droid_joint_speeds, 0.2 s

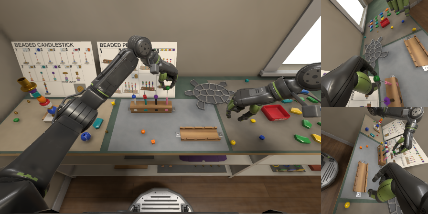R joints 117 81 -118 116 118 -58 -43, 380 -279 170, -2 1 -100, 34 94 0, 12, tips 15 28 124, 15 66 126, 6 44 74, -10 40 66, -21 39 59. L joints 66 9 -47 75 66 -82 -21, 552 -36 167, 1 0 -100, -34 94 -1, 7, tips 15 -31 124, 15 -61 126, 6 -44 64, -10 -42 57, -22 -41 52. Torso joints 402. Base. Head 0 50. Camera 100 -3 564, 64 0 -77, 0 -100 0

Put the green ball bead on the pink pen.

[0.00, 0.00, 0.00, 0.00, 0.00, 0.00, 0.00, 0.88, 0.000, 0.000, 0.000, 0.000, 0.000, 0.000, 0.000, 0.000, 0.000, 0.000, 0.000, 0.000, 0.000, 0.000, 0.000, -0.08, 0.02, -0.02, 0.00, -0.03, 0.07, -0.04, 1.00, 0.000, 0.000, 0.000, 0.000, 0.000, 0.000, 0.000, 0.000, 0.000, 0.000, 0.000, 0.000, 0.000, 0.000, 0.000, 0.000, 0.000, 0.000, 0.00, 0.00, 0.00]
